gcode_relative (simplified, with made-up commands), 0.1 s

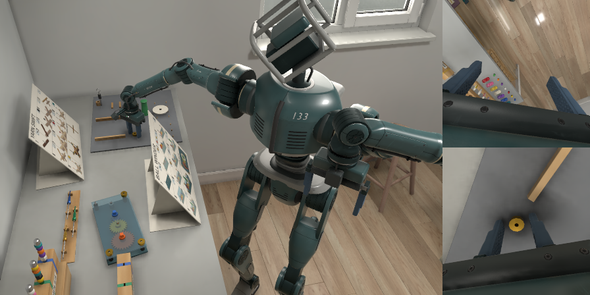R 41 -750 803, 0 0 -100, 2 -100 0, 43. L 358 260 1249, 0 0 -100, -4 100 0, 110. Base. Camera 1054 414 1932, -65 -43 -63, -57 82 2

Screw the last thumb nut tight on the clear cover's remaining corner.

T1 G91 G1 X0.0 Y0.0 Z0.0 A0.0 B0.0 C0.0 S2.7
